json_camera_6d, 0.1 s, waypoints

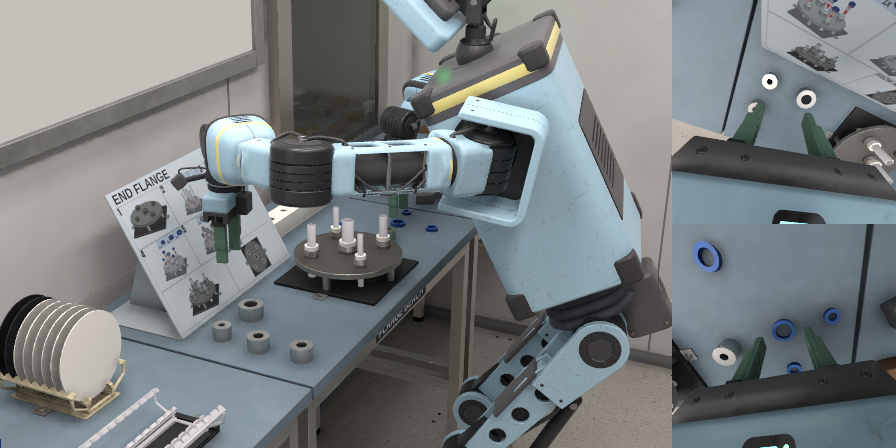R 147 -37 2408, 0 93 36, 42 -33 85, 54. L -197 47 1872, 1 93 37, 27 -36 90, 53. Base. Camera 908, -1 -93 -37
{"right": {"position": [0.147, -0.037, 2.408], "rotation": [-0.908, -0.149, 0.391, 0.418, -0.330, 0.846], "gripper": 0.054}, "left": {"position": [-0.197, 0.047, 1.872], "rotation": [-0.964, -0.092, 0.249, 0.266, -0.358, 0.895], "gripper": 0.053}, "base": [0.000, 0.000, 0.000]}

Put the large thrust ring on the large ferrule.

{"right": {"position": [0.147, -0.013, 2.418], "rotation": [-0.907, -0.154, 0.392, 0.422, -0.330, 0.845], "gripper": 0.054}, "left": {"position": [-0.198, 0.047, 1.873], "rotation": [-0.966, -0.094, 0.241, 0.258, -0.362, 0.895], "gripper": 0.053}, "base": [0.000, 0.000, 0.000]}
